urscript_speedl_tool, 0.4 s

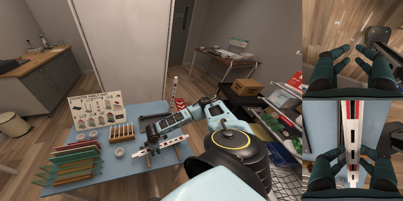R 16 677 308, 4 100 8, 33 6 -94, 26, tips 19 -21 130, 19 22 131, -19 22 131, -19 -21 131. L -482 402 -288, 0 100 0, 76 0 64, 12, tips 19 15 131, 19 -14 131, -19 -14 131, -19 14 131. Base. Head -40 40. Camera 1511, 0 64 77, 100 0 0

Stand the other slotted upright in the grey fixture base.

speedl(in_tool([0.023, -0.104, -0.090, 0.39, 0.44, -0.38]), a=5) # right
rq_move(230) # right
set_thumb([0.000, 0.000, 0.000]) # right
set_index([0.000, 0.000, 0.000]) # right
set_middle([0.000, 0.000, 0.000]) # right
set_ring([0.000, 0.000, 0.000]) # right
speedl(in_tool([0.001, 0.000, 0.000, 0.00, 0.00, 0.00]), a=5) # left
rq_move(226) # left
set_thumb([0.000, 0.000, 0.000]) # left
set_index([0.000, 0.000, 0.000]) # left
set_middle([0.000, 0.000, 0.000]) # left
set_ring([0.000, 0.000, 0.000]) # left
set_base([0.000, 0.000, 0.000])
set_head([0.00, 0.00])
